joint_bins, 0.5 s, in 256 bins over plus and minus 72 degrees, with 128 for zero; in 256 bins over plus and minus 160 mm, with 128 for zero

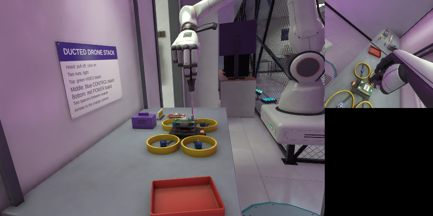R joints 9 2 108 10 94 -139, 492 68 1142, 3 0 -100, -1 100 0, 24, tips 21 44 176, 33 89 177, 9 90 177, -14 61 80, -31 59 72. Torso joints 562. Base. Camera 383 887 1215, 28 -93 -25, -96 -27 -8

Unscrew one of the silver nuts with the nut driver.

123 140 114 108 153 93 42 127 115 131 129 135 129 128 135 130 128 128 128 128 128 128 128 128 128 128
